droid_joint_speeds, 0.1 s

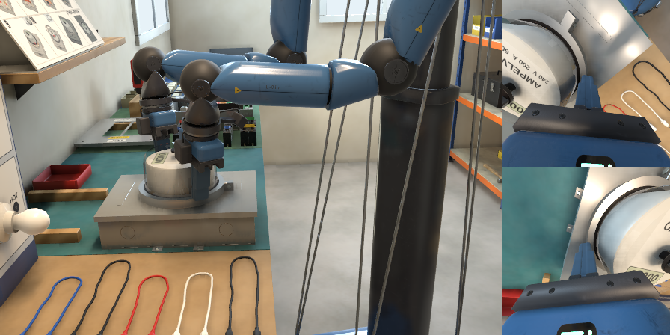R joints 19 -3 102 10 -100 -7, 406 -290 103, 4 16 -99, 17 97 17, 0. L joints -38 17 77 9 -89 28, 438 -106 104, -2 -18 -98, 17 97 -18, 0. Torso joints 845. Base. Camera 918 635 475, -60 -72 -35, -76 64 -3

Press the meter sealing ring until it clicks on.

[0.01, -0.05, 0.15, 0.00, -0.09, 0.01, 1.00, 0.00, -0.06, 0.19, 0.00, -0.11, 0.02, 1.00, 0.000, 0.000, 0.000, 0.00]
